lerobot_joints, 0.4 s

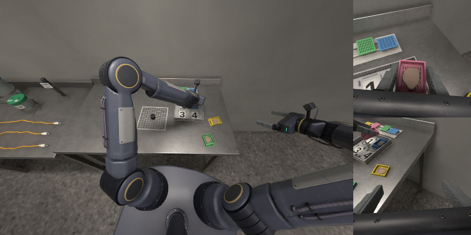R joints 33 16 -12 101 53 60 59, 471 -380 160, 61 55 -57, 67 -74 0, 110. L joints -16 45 12 101 63 -27 104, 602 -23 107, 74 -23 -63, -30 -96 0, 51. Torso joints 493. Base. Camera 44 12 656, 56 11 -82, 19 -98 0
{"right_j1.pos": 33.2, "right_j2.pos": 16.3, "right_j3.pos": -11.5, "right_j4.pos": 101.1, "right_j5.pos": 53.4, "right_j6.pos": 59.5, "right_j7.pos": 59.4, "right_grip.pos": 100, "left_j1.pos": -16.1, "left_j2.pos": 45.4, "left_j3.pos": 12.5, "left_j4.pos": 100.8, "left_j5.pos": 63.1, "left_j6.pos": -27.4, "left_j7.pos": 104.0, "left_grip.pos": 46, "t1.pos": 492.8, "forward.pos": 0.0, "left.pos": 0.0, "turn_left.pos": 0.0}

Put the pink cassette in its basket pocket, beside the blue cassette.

{"right_j1.pos": 33.2, "right_j2.pos": 16.3, "right_j3.pos": -11.5, "right_j4.pos": 101.2, "right_j5.pos": 53.4, "right_j6.pos": 59.5, "right_j7.pos": 59.4, "right_grip.pos": 100, "left_j1.pos": -14.8, "left_j2.pos": 44.1, "left_j3.pos": 11.0, "left_j4.pos": 108.5, "left_j5.pos": 64.2, "left_j6.pos": -44.5, "left_j7.pos": 120.0, "left_grip.pos": 43, "t1.pos": 492.8, "forward.pos": 0.0, "left.pos": 0.0, "turn_left.pos": 0.0}
